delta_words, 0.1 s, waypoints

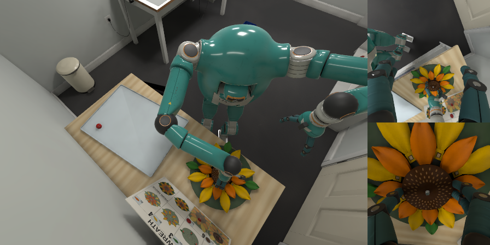R 149 886 126, 0 100 0, -35 0 -94, 98, tips 0 -60 146, 12 54 147, -12 55 147. L 408 652 240, 1 100 0, 24 0 -97, 126, tips 0 75 145, 12 -74 147, -12 -74 147. Base. Camera 1711, -4 90 43, 100 5 0

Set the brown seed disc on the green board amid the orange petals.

R down 3 close 14t500510501i500491501m500491501 L left 1 tipaway 0 B500500500
